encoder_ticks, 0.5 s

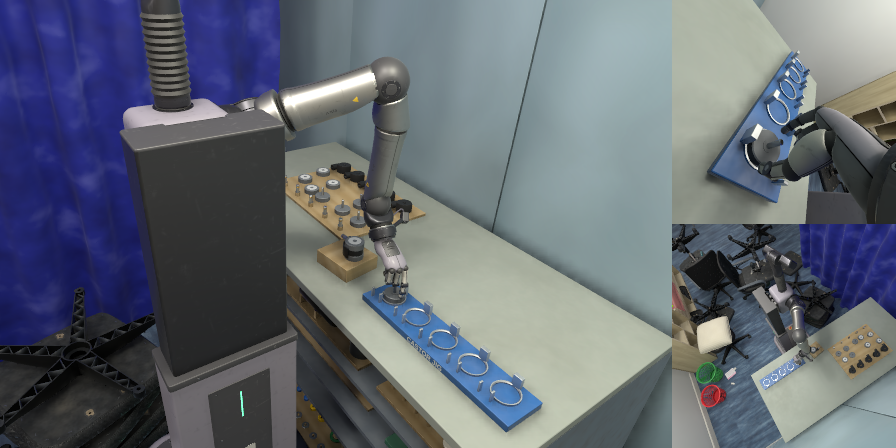R joints 45 129 46 120 73 46 2, -128 -412 53, -1 0 -100, -98 17 1, 34, tips 13 8 105, 13 71 105, 5 38 52, -8 36 47. Torso joints 808. Base. Camera -809 240 763, 71 -49 -51, -55 -83 4
2561,3516,2573,3416,2876,2572,2070,34,13,8,105,13,71,105,5,38,52,-8,36,47,808,0,0,2048

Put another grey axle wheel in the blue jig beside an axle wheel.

2358,3658,2726,3521,2995,2541,1943,42,13,2,105,13,77,105,5,37,62,-8,34,55,809,0,0,2048
